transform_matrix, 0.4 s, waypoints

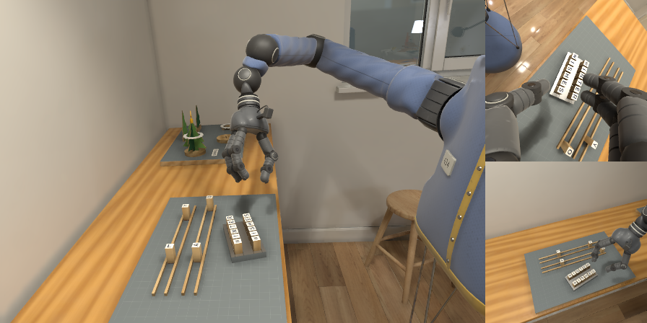R 597 -127 174, -3 59 -81, 78 51 35, 49, tips 0 -37 177, 15 35 178, -15 35 178. Base. Camera 559 709 543, 7 -93 -37, -100 -5 -6
matrix: -0.621 0.783 -0.029 0.597 0.621 0.515 0.591 -0.127 0.478 0.349 -0.806 0.174; gripper: 0.049; thumb: 0.000 -0.037 0.177; index: 0.015 0.035 0.178; middle: -0.015 0.035 0.178
base: 0.000 0.000 0.000

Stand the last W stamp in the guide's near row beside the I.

matrix: -0.621 0.783 -0.030 0.598 0.619 0.514 0.594 -0.130 0.480 0.350 -0.804 0.174; gripper: 0.050; middle: -0.015 0.036 0.178
base: 0.000 0.000 -0.001
